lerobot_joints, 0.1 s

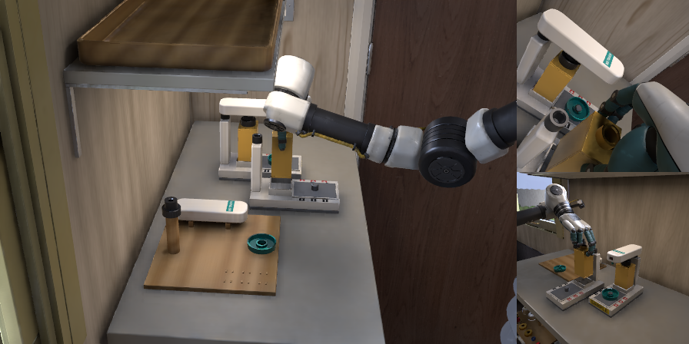R joints 37 22 65 -28 -93 74, 514 -545 163, 0 -16 -99, 0 -99 16, 48, tips 16 14 125, 24 77 125, 7 77 125, -10 42 56, -22 41 51. Torso joints 437. Base. Camera 490 676 715, 5 -88 -47, -100 -7 2
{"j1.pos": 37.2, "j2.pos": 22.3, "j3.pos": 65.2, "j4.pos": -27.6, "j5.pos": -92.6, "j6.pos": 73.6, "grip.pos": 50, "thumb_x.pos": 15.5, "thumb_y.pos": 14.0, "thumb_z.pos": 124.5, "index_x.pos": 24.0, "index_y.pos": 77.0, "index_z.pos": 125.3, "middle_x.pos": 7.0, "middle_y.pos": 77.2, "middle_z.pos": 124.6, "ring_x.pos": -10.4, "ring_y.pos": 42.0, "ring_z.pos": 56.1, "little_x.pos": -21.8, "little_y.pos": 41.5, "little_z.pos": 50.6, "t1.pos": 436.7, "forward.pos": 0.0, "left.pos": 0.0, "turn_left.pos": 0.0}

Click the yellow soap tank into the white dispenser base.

{"j1.pos": 35.2, "j2.pos": 21.9, "j3.pos": 66.5, "j4.pos": -28.6, "j5.pos": -91.3, "j6.pos": 75.6, "grip.pos": 35, "thumb_x.pos": 19.3, "thumb_y.pos": 56.7, "thumb_z.pos": 110.3, "index_x.pos": 21.6, "index_y.pos": 54.2, "index_z.pos": 120.2, "middle_x.pos": 6.0, "middle_y.pos": 55.4, "middle_z.pos": 117.7, "ring_x.pos": -10.6, "ring_y.pos": 42.2, "ring_z.pos": 55.9, "little_x.pos": -21.0, "little_y.pos": 40.7, "little_z.pos": 51.1, "t1.pos": 436.7, "forward.pos": 0.0, "left.pos": 0.0, "turn_left.pos": 0.0}
